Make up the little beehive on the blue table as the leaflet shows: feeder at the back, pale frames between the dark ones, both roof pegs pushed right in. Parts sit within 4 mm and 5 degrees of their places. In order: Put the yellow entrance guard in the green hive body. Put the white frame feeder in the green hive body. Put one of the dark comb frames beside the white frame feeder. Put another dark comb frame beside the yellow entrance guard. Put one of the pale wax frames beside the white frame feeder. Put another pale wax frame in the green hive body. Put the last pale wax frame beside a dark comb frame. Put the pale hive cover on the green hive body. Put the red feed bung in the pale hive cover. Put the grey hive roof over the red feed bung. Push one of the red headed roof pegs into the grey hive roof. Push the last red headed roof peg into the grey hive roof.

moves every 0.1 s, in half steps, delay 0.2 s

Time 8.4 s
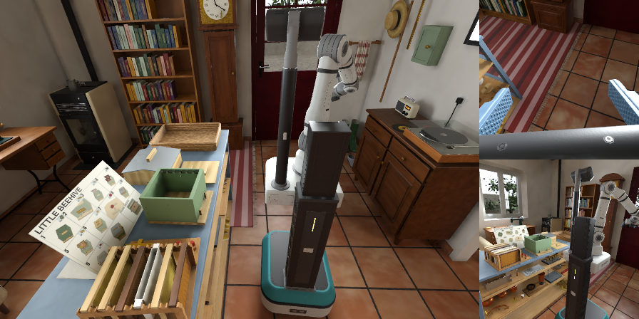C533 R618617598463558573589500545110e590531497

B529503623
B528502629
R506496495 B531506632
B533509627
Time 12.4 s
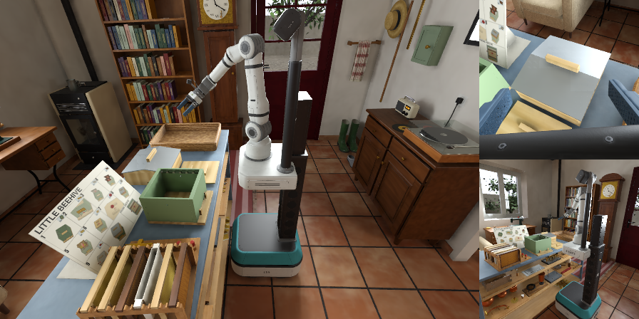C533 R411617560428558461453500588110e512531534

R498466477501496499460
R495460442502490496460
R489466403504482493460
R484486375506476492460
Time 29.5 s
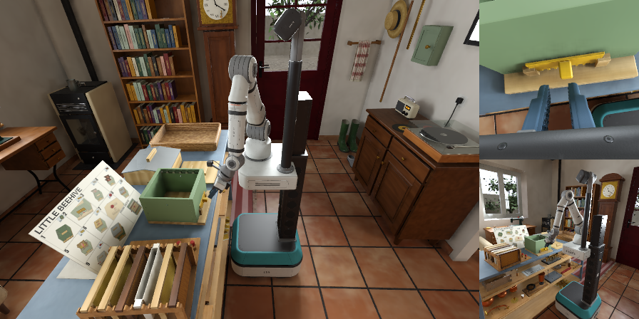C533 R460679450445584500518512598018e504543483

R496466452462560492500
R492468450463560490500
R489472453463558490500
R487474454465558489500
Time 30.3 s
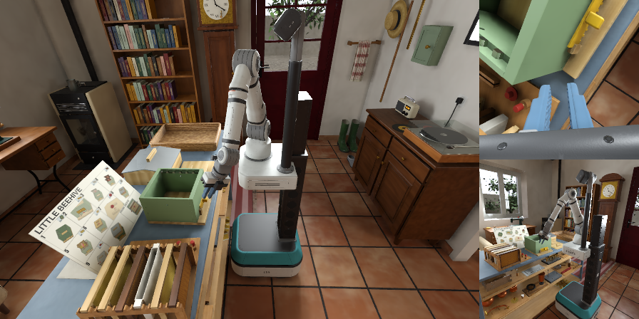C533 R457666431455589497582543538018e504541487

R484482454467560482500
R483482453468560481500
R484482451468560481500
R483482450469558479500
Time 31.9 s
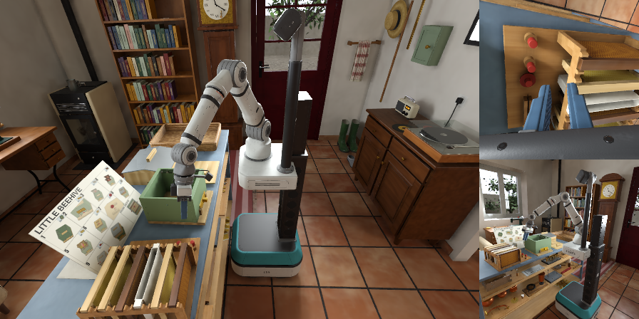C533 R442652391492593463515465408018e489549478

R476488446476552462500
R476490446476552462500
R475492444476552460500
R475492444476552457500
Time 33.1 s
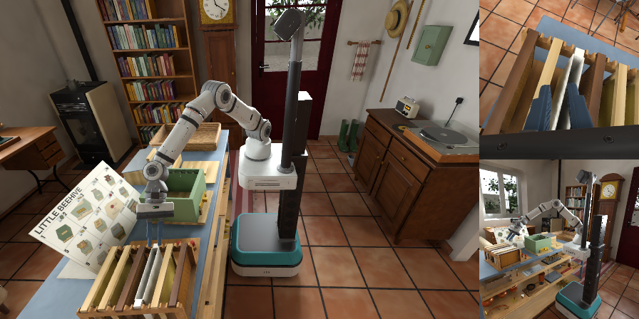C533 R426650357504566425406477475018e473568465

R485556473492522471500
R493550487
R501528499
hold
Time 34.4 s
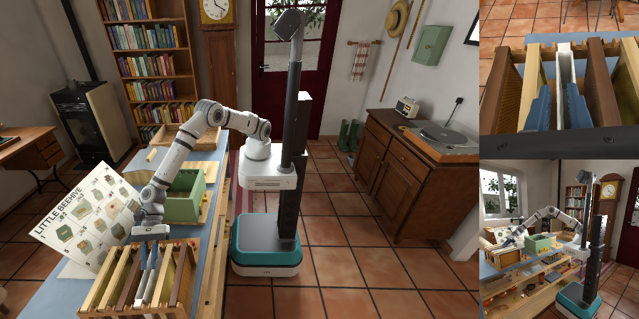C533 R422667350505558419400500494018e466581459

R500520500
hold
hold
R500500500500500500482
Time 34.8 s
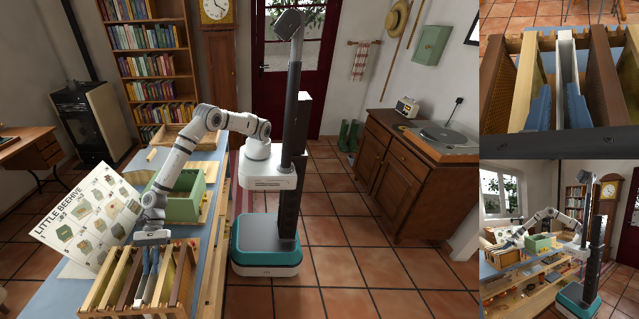C533 R422672350506558419400500493018e466584458

hold
hold
hold
hold
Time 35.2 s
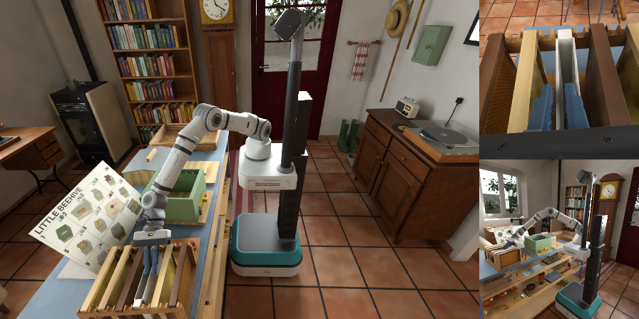C533 R423672350506558419400500493004e466584458

hold
hold
R497484500
R497464500
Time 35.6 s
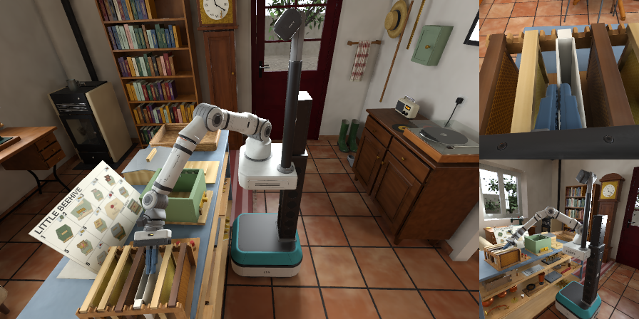C533 R423672350505558419400500494002e466584458

R497432500
R499410501
R500390500
R501384501
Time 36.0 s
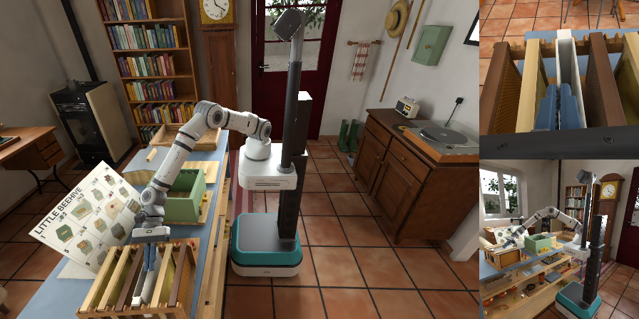C533 R422663350506558419400500493002e468578460

R500386503
R498400510
R490418537
R482436572500502500500
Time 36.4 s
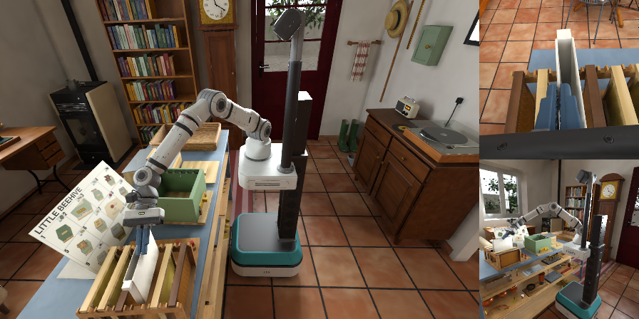C533 R422639351506558419400500493002e472568466

R474452607500504500500
R472462625500506500500
R469472633500506500500
R469480636500504500500
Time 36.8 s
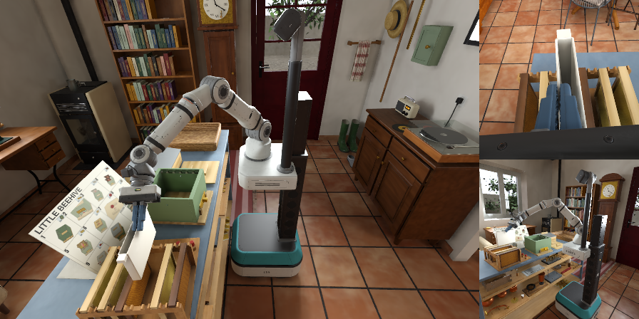C533 R418629366504558419400500495002e474556479

R468486638500504500500
R468490638501506499500
R468494638
R468498638500504500500
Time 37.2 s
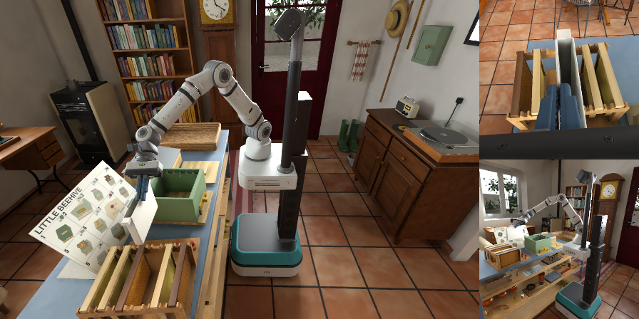C533 R412625393501558418400500499002e477547494

R468502638500504500500
R468504638500506500500
R469508639501506501500
R468514638
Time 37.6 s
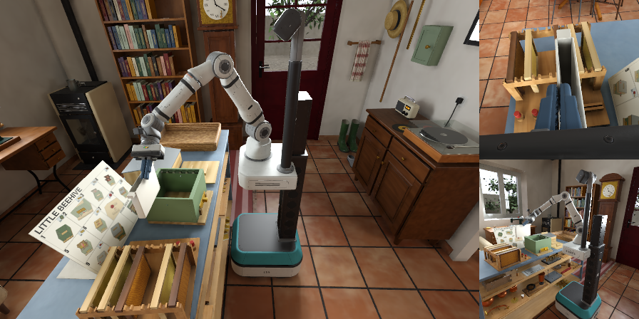C533 R406625421498558418400501502002e478543507

R469520628501504499500
R471526615501504499500
R479528586
R487526556
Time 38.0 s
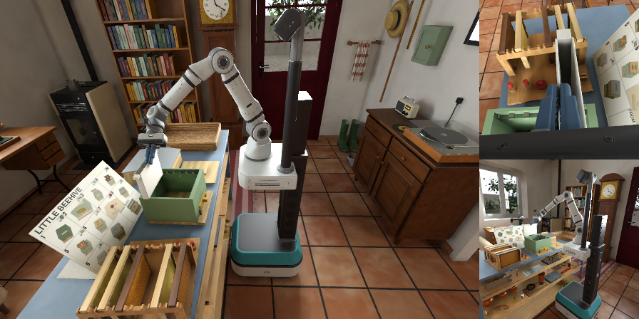C533 R400627447496558419400501506002e477542516

R494518525
R498508510
hold
hold
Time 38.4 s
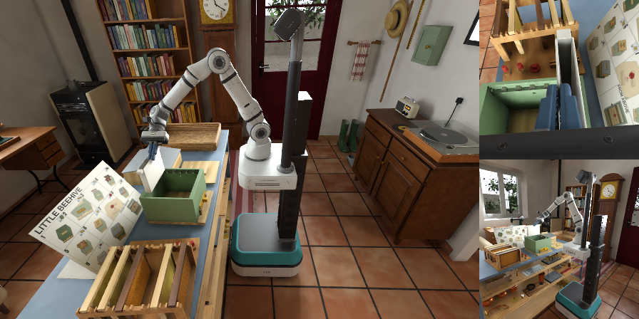C533 R398632457495558419400501506002e474543518

hold
R500516500
R503534500501502501500
R503560500
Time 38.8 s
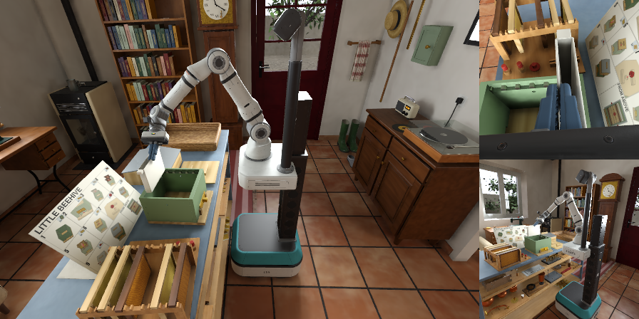C533 R398633457495558419400500506002e474543518

R503576500
R500588500
R499586501
R500570500
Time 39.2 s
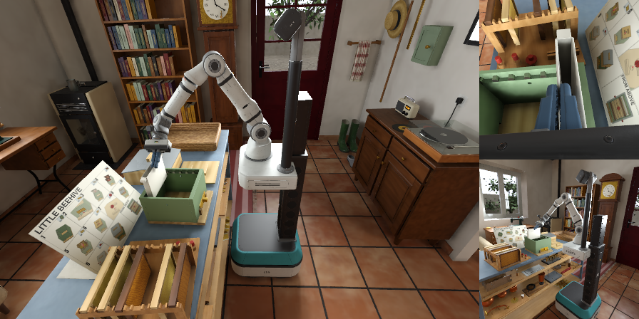C533 R398647457494559419400500507002e467547517

R501548501
R501524501
hold
R500500500
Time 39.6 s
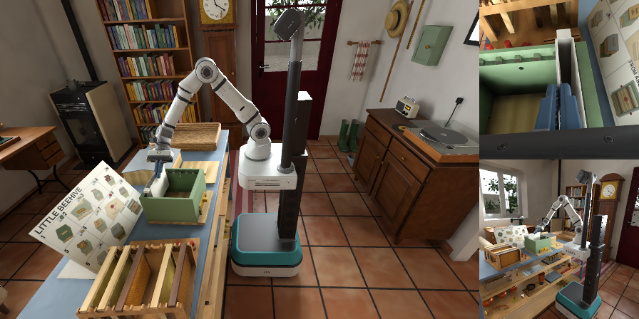C533 R398658457494559419400500507002e460552516

hold
hold
R499510501504500502500
R496520504506500503500
R496522501504500502500
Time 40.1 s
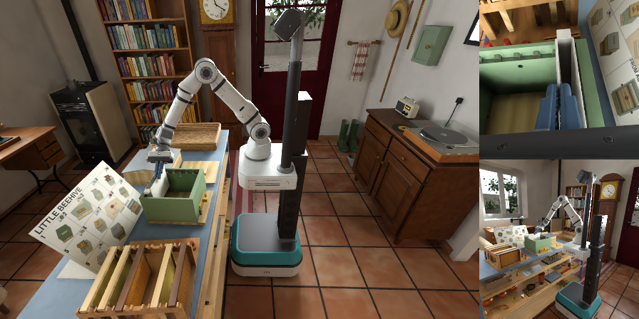C533 R398659457494560420400500507002e460552516

R497518500
R500510500
R501506499
hold
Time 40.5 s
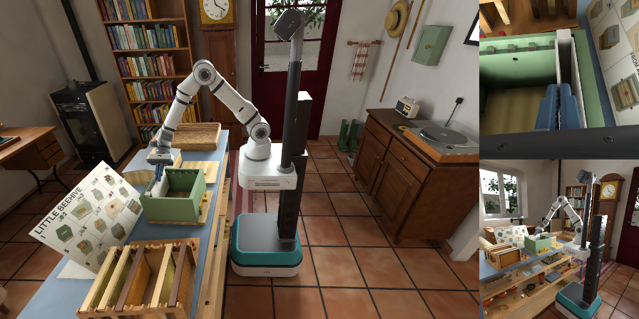C533 R398663457494561421400499507002e458554515

R500504497
R499506499497500500500
R499510499496500501500
R500516500496500501500
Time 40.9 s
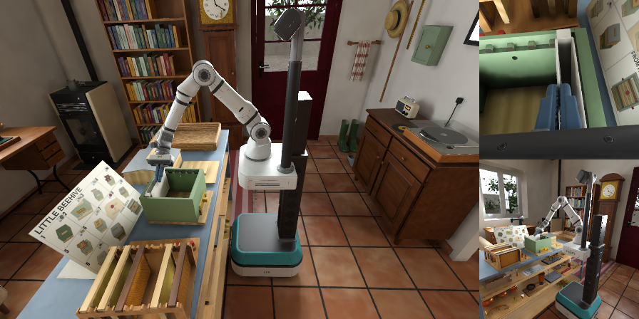C533 R398663457494561421400499507002e457554515

R501518499
R501518499
R501514499
R500510500500500500500
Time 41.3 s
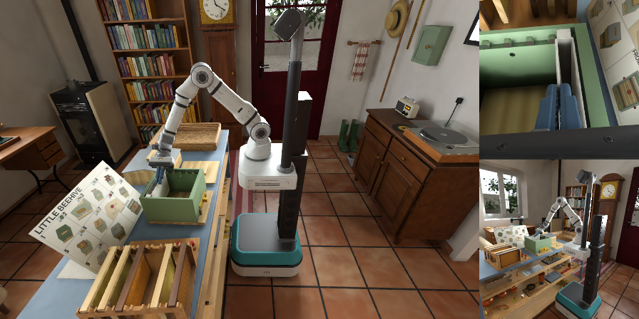C533 R398667457494559419400499507002e455557515

hold
hold
hold
R501502499501500499512
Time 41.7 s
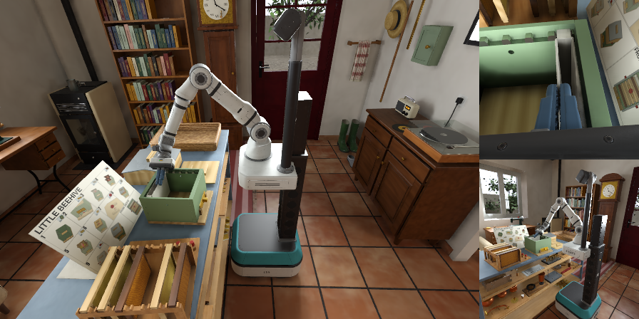C533 R398668457494558419400499507002e453558515

hold
hold
hold
hold
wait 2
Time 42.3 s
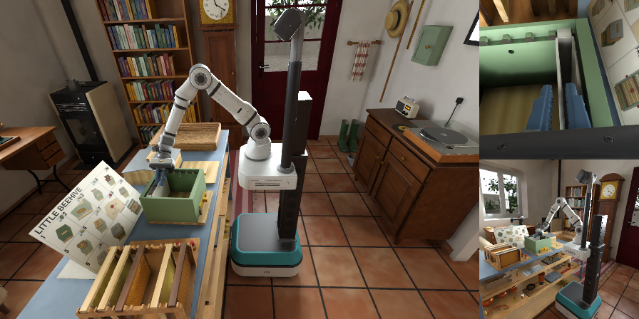C533 R398668457494559419400499507014e453558515

hold
R500480500
R499460499500500500528
R502440487
R505436470
R508442432500498500500
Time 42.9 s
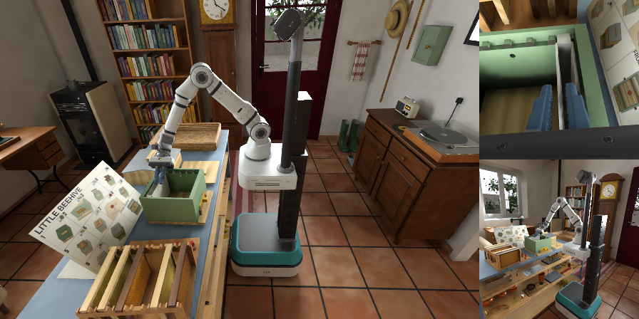C533 R398663457494559419400499507020e457554515

R510452400500496500500
R512464373500496500500
R512474365500496500500
R514480360497496500500
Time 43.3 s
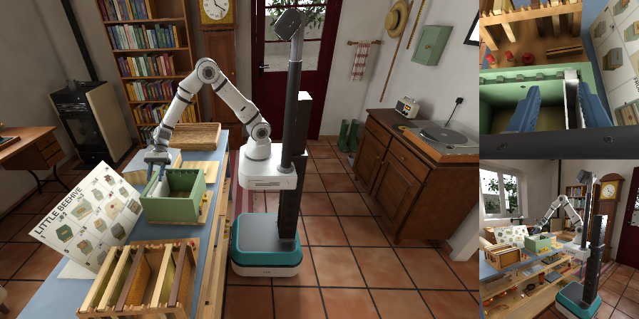C533 R399652442495559419400499505042e464551507

R514486360497496500500
R514490360
R515494359500496500500
R514496358500496500500
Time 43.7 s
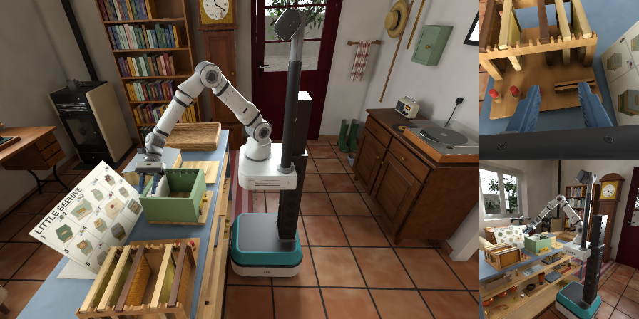C533 R401649414497558419400499503042e465555494

R513502359500496500500
R514506360499496501500
R514510360497496500500
R514516360497496500500
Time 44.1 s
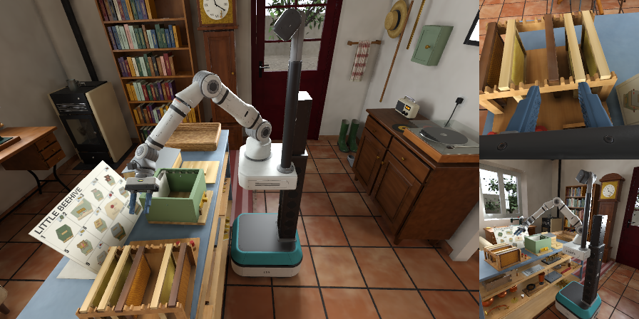C533 R404648386500559419400499500042e464563480

R512522365
R511534380500498500500
R508544404500498500500
R505550441
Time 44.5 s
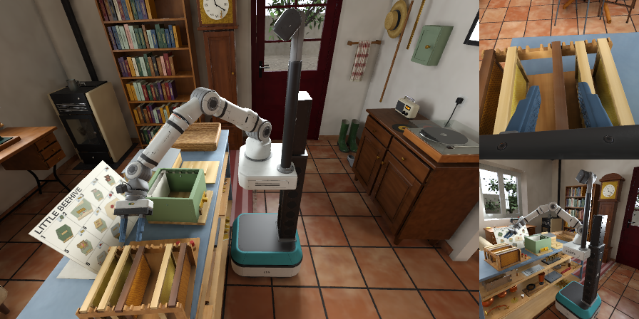C533 R407651358502558419400499497042e463578465

R501546475
R499528496
hold
R499502501
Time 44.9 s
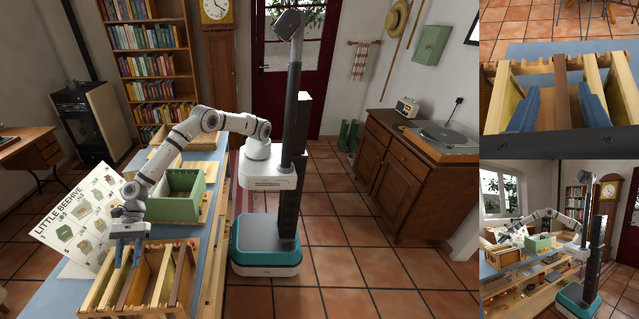C533 R408660348503558419400500496042e461587459

hold
hold
R499512501
R499526501
R497536500500498500500
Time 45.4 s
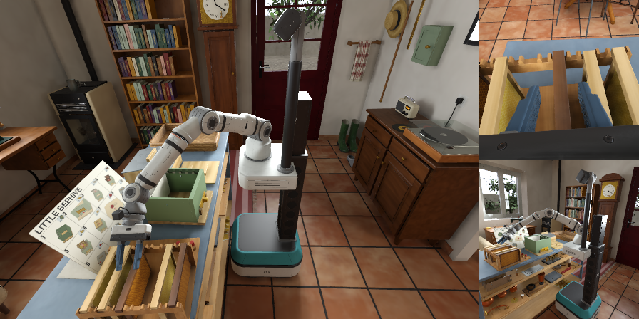C533 R408661348502558419400499497042e461587459

R499536499
R500534500
R501530501
R500518500
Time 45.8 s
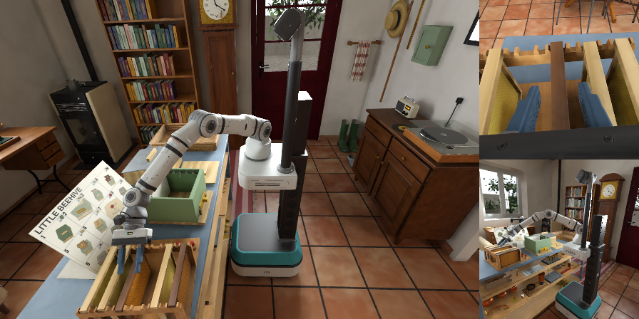C533 R407668348503558419400499496042e460592458

hold
R500500500
R501500501500500500460
R501500501500500500460
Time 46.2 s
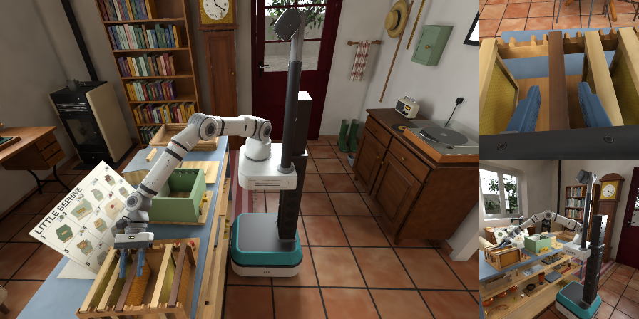C533 R407671348503558419400499496042e459593457

R500500500500500500460
R500498500500500500465
hold
hold
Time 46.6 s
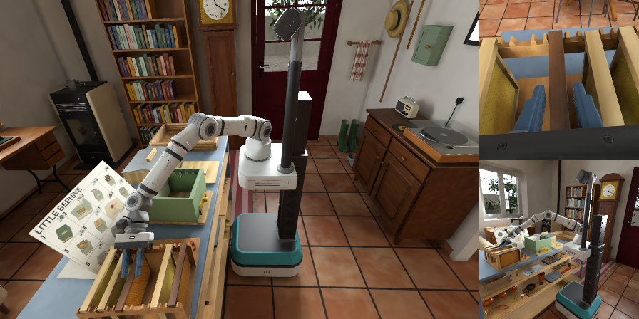C533 R407671348503558419400499496022e459593457

hold
hold
R500484500
R500464500
R500432500
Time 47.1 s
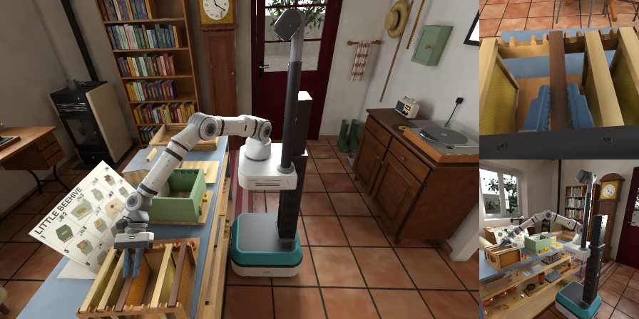C533 R407670348503558419400500496019e459593457

R501410501
R501392501
R501384501
R501388501
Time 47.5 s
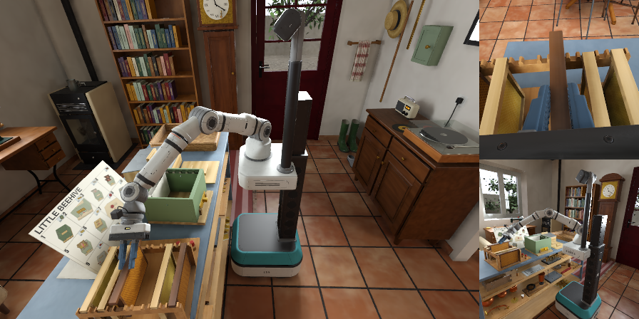C533 R407655348503558419400499496019e462585460

R500398508
R497418538499502501500
R496434575
R497450607500504500500
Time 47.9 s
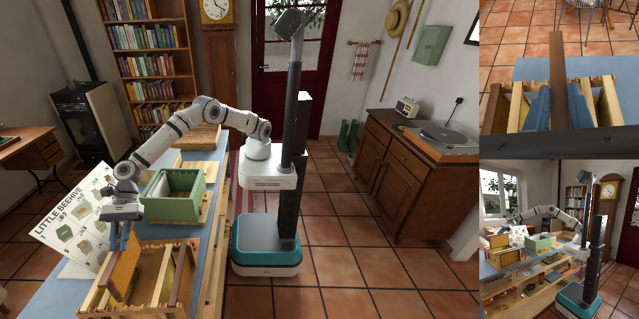C533 R407635350503558419400499496019e465575465

R496462627501504499500
R496474636501504499500
R494480640
R494484640500504500500
